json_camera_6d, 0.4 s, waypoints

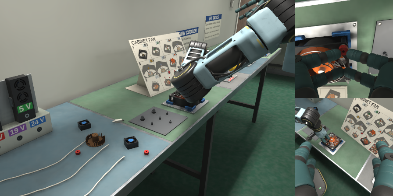R 426 -357 1033, -80 53 27, -1 -47 88, 112, tips 19 -66 131, 19 66 131, -19 66 131, -19 -66 131. L 175 2 1043, -10 87 48, -69 28 -67, 7, tips 19 11 108, 19 -12 108, -19 -7 109, -19 7 109. Base. Camera 462, 0 -92 -39
{"right": {"position": [0.426, -0.357, 1.033], "rotation": [-0.600, -0.703, -0.383, -0.013, -0.470, 0.882], "gripper": 0.112, "thumb": [0.019, -0.066, 0.131], "index": [0.019, 0.066, 0.131], "middle": [-0.019, 0.066, 0.131], "ring": [-0.019, -0.066, 0.131]}, "left": {"position": [0.175, 0.002, 1.043], "rotation": [0.718, 0.395, -0.573, -0.688, 0.283, -0.668], "gripper": 0.007, "thumb": [0.019, 0.011, 0.108], "index": [0.019, -0.012, 0.108], "middle": [-0.019, -0.007, 0.109], "ring": [-0.019, 0.007, 0.109]}, "base": [0.000, 0.000, 0.000]}

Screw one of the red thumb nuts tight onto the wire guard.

{"right": {"position": [0.426, -0.357, 1.033], "rotation": [-0.600, -0.702, -0.384, -0.013, -0.472, 0.882], "gripper": 0.112, "thumb": [0.019, -0.066, 0.131], "index": [0.019, 0.066, 0.131], "middle": [-0.019, 0.066, 0.131], "ring": [-0.019, -0.066, 0.131]}, "left": {"position": [0.194, 0.000, 1.049], "rotation": [-0.239, 0.504, -0.830, -0.971, -0.102, 0.218], "gripper": 0.000, "thumb": [0.019, 0.008, 0.107], "index": [0.019, -0.006, 0.106], "middle": [-0.019, -0.003, 0.106], "ring": [-0.019, 0.004, 0.106]}, "base": [0.000, 0.000, 0.000]}
